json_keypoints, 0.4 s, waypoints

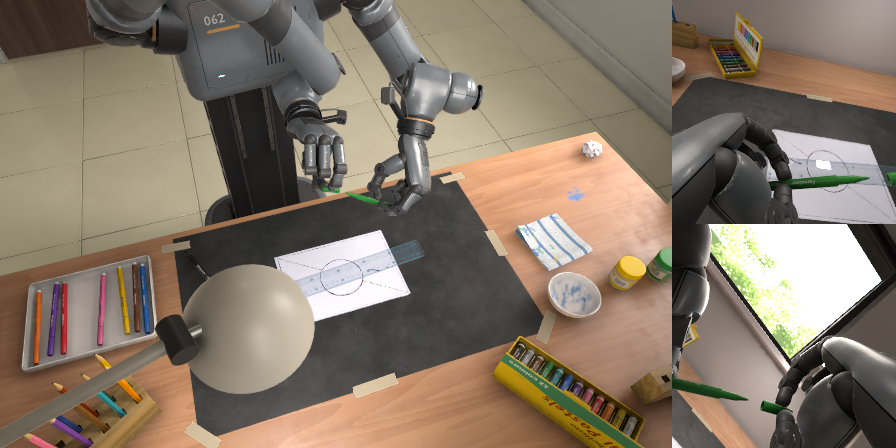R 452 10 151, 76 -27 -58, 63 11 77, 0, tips 17 34 107, 24 52 110, 6 45 63, -14 43 56. L 462 102 81, -1 -71 -70, -95 -21 23, 0, tips 18 -35 107, 24 -53 109, 6 -45 63, -14 -43 56. Camera 950 -175 741, -57 23 -79, 38 92 -1
{"right": {"points": [359.9, 42.5, 221.2, 445.4, 8.7, 143.4, 457.9, 10.9, 158.8], "thumb": [16.7, 33.8, 107.4], "index": [24.3, 51.8, 109.6], "middle": [5.6, 44.7, 63.3], "ring": [-13.6, 43.2, 56.4]}, "left": {"points": [462.6, 187.6, 165.2, 452.1, 99.8, 83.6, 471.1, 104.0, 79.0], "thumb": [17.6, -35.4, 107.4], "index": [24.4, -52.7, 108.8], "middle": [5.6, -44.7, 63.2], "ring": [-13.6, -42.8, 55.8]}}

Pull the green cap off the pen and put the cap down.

{"right": {"points": [359.3, 39.1, 223.4, 444.6, 5.1, 145.6, 457.2, 7.3, 161.0], "thumb": [18.8, 40.9, 104.4], "index": [24.3, 43.8, 104.5], "middle": [5.6, 44.8, 63.6], "ring": [-13.5, 43.4, 56.4]}, "left": {"points": [462.7, 189.0, 164.0, 452.3, 101.2, 82.3, 471.3, 105.4, 77.8], "thumb": [20.6, -42.6, 105.3], "index": [24.4, -44.6, 103.7], "middle": [5.6, -44.7, 63.6], "ring": [-13.4, -42.6, 56.1]}}
